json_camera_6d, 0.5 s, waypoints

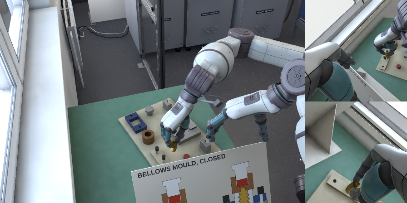R 77 148 1157, -1 78 62, -84 33 -44, 4, tips 21 40 153, 24 74 154, 9 54 80. L 239 93 879, 4 76 65, 99 6 -13, 119, tips 21 14 152, 30 -130 154, 6 -130 154. Camera 998, -4 -76 -65
{"right": {"position": [0.077, 0.148, 1.157], "rotation": [0.549, 0.526, -0.649, -0.835, 0.335, -0.436], "gripper": 0.004, "thumb": [0.021, 0.040, 0.153], "index": [0.024, 0.074, 0.154], "middle": [0.009, 0.054, 0.080]}, "left": {"position": [0.239, 0.093, 0.879], "rotation": [0.140, -0.653, 0.745, 0.989, 0.061, -0.133], "gripper": 0.119, "thumb": [0.021, 0.014, 0.152], "index": [0.030, -0.130, 0.154], "middle": [0.006, -0.130, 0.154]}}

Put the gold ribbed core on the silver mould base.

{"right": {"position": [0.102, 0.079, 1.239], "rotation": [0.216, 0.632, -0.744, -0.976, 0.124, -0.178], "gripper": 0.000, "thumb": [0.024, 0.055, 0.149], "index": [0.026, 0.062, 0.150], "middle": [0.009, 0.055, 0.078]}, "left": {"position": [0.239, 0.093, 0.879], "rotation": [0.140, -0.652, 0.746, 0.989, 0.060, -0.133], "gripper": 0.119, "thumb": [0.021, 0.014, 0.152], "index": [0.030, -0.130, 0.154], "middle": [0.006, -0.130, 0.154]}}
